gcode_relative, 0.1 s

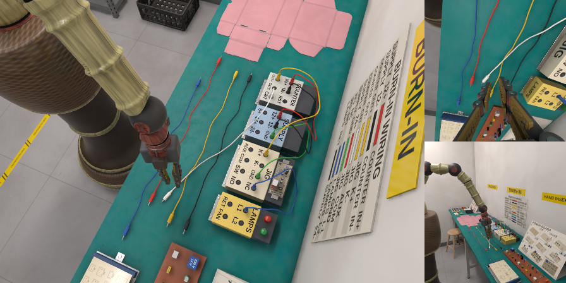R 533 -387 99, 6 -25 -97, 99 13 3, 19. Base. Camera 711 -587 895, -8 38 -92, 99 11 -5

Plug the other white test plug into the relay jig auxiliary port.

G91 G1 X-3.9 Y-6.1 Z-6.0 A3.2 B0.0 C-8.9 S19.0
